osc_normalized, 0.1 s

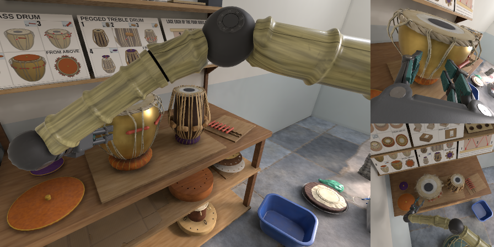R 966 -93 261, 24 -91 -33, -97 -26 0, 56. Base. Camera 471 278 581, 38 -80 -46, -90 -43 1

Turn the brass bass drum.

[-0.003, -0.002, -0.001, 0.000, 0.000, 0.000, 0.72, 0.000, 0.000, 0.000]
